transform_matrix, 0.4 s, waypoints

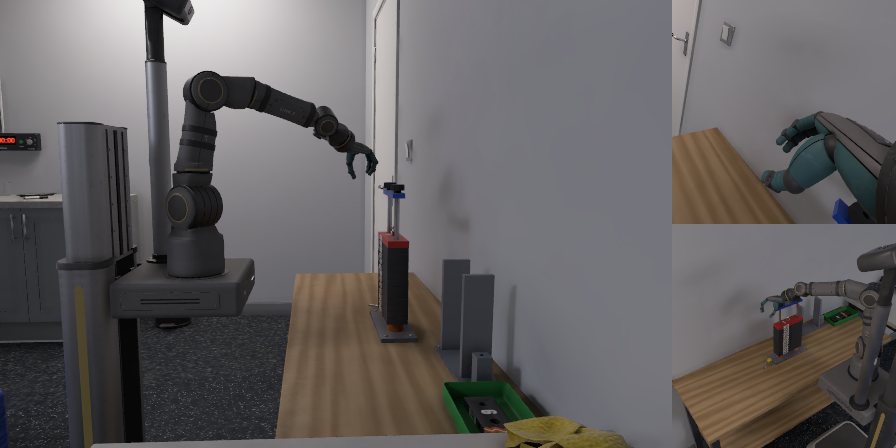R 476 278 398, 10 42 -90, 91 33 26, 36, tips 13 15 104, 20 64 105, 5 64 105. Base. Camera 332 -1203 438, 5 99 -13, 100 -5 0
matrix: -0.409 0.907 0.099 0.476 0.843 0.334 0.421 0.278 0.349 0.256 -0.902 0.398; gripper: 0.036; thumb: 0.013 0.015 0.104; index: 0.020 0.064 0.105; middle: 0.005 0.064 0.105
base: 0.000 0.000 0.000

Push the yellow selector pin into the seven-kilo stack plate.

matrix: -0.404 0.914 0.042 0.514 0.857 0.363 0.365 0.300 0.318 0.184 -0.930 0.242
